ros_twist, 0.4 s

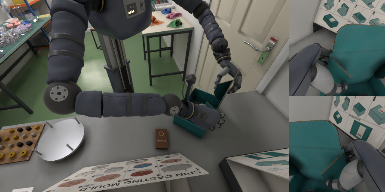R 560 -79 165, 1 74 -67, 100 -1 0, 42, tips 14 11 125, 21 68 125, 4 66 125, -12 68 121, -28 67 109. L 555 81 165, 4 -74 -67, -100 -5 0, 40, tips 14 -11 124, 21 -67 125, 4 -66 126, -12 -69 121, -28 -69 109. Base. Camera 601 -492 634, -49 50 -71, 77 64 -9

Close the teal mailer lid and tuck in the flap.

right_twist: {linear: {x: 0.005, y: 0.006, z: 0.000}, angular: {x: 0.00, y: 0.00, z: 0.00}}
right_gripper: {position: 0.033}
right_thumb: {thumb_x: 0.000, thumb_y: 0.000, thumb_z: 0.000}
right_index: {index_x: 0.000, index_y: -0.014, index_z: 0.000}
right_middle: {middle_x: 0.000, middle_y: -0.012, middle_z: 0.000}
right_ring: {ring_x: 0.000, ring_y: -0.013, ring_z: 0.000}
right_little: {little_x: 0.000, little_y: -0.014, little_z: 0.000}
left_twist: {linear: {x: 0.005, y: -0.005, z: 0.000}, angular: {x: 0.00, y: 0.00, z: 0.00}}
left_gripper: {position: 0.034}
left_thumb: {thumb_x: 0.000, thumb_y: -0.012, thumb_z: -0.001}
left_index: {index_x: 0.000, index_y: 0.011, index_z: 0.000}
left_middle: {middle_x: 0.000, middle_y: 0.005, middle_z: -0.001}
left_ring: {ring_x: 0.000, ring_y: 0.017, ring_z: 0.000}
left_little: {little_x: 0.000, little_y: 0.015, little_z: 0.000}
cmd_vel: {linear: {x: 0.000, y: 0.000}, angular: {z: 0.000}}
